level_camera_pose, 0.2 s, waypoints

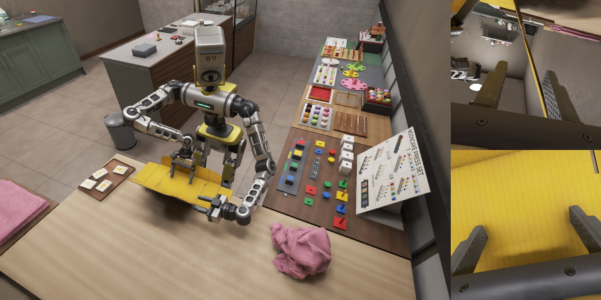R -229 912 741, -21 85 -49, -92 0 39, 100. L -118 831 543, -91 15 38, -39 0 -92, 44. Base. Camera 1780, 0 69 72, 100 0 0
R443728435479585451408500539100 L471708386409515538461500408044 B500500500

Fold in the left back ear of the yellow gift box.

R442732435479586453408500540100 L471713374407522529471500404044
